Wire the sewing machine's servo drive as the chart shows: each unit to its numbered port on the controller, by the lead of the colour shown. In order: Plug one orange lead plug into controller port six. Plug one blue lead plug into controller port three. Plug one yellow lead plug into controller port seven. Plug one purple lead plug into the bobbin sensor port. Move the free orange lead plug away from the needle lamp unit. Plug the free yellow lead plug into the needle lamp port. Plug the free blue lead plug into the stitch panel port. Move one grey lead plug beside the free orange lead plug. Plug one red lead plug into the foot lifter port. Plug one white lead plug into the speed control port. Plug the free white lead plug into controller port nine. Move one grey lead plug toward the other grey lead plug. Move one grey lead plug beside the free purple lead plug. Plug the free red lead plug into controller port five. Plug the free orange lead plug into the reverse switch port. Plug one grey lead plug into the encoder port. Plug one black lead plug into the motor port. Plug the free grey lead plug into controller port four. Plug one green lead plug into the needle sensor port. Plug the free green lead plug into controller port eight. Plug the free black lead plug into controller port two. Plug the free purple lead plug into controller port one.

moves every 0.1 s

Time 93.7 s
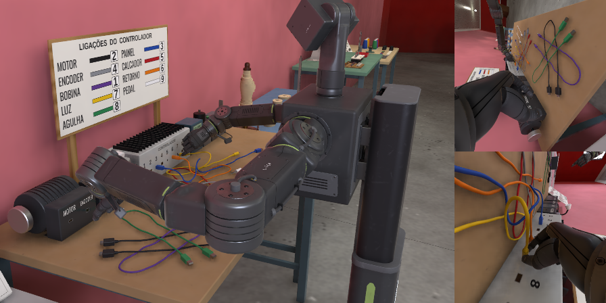C519 R460648674431568525465499406002t512529604i513549605m506538552r491536547l481535543e563601657 L431618490449582527453500412017t513482605i513440606m506464562r492467556l482467550e502583419

Rt503512496i502490497
R499500500t503514495i502488496
Rt502516494i502485494
Rt502518493i503483493
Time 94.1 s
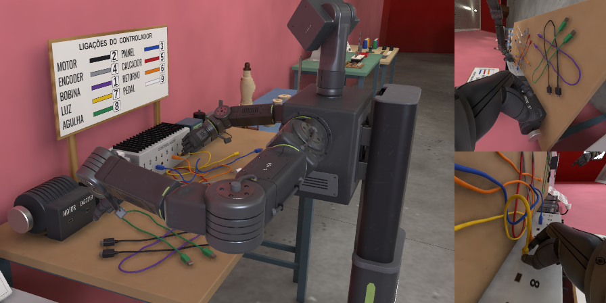C519 R460647674431568525465499406001t513530604i513549605m506538552r491536547l481535543e562601657 L431618490449582527453500412017t513482605i513440606m506464562r492467556l482467550e502582419

Rt502520492i504481492
Rt502522491i503479491
Rt502515494i500485494
Rt503517493i503484493
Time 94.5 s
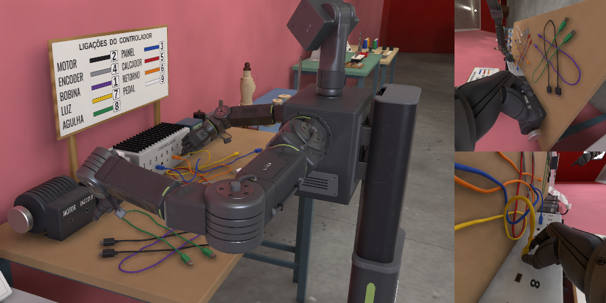C519 R459648674431568525465499406000t513531604i513549605m506538552r491536547l481535543e562601657 L431618490449582527453500412017t513482605i513440606m506464562r492467556l482467550e502583419

R501499501t503520492i503481492
R502499502t503521491i504480491
R502500502
R502502500t503514495i500486494
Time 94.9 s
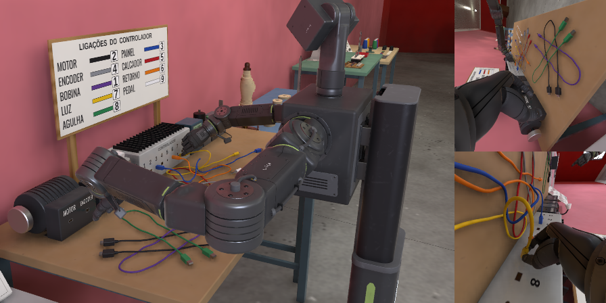C519 R460648674431568525465499406000t512531604i514549605m506538552r491536547l481535543e562601657 L431618490449582527453500412017t513482605i513440606m506464562r492467556l482467550e502583419

R501502498t503509497i501492497
R500501497t501504499i501495499
R500499496t500506498i501493497e498497501
R501499500t499499502i500500502m500499510r501498508l501498507e500500499
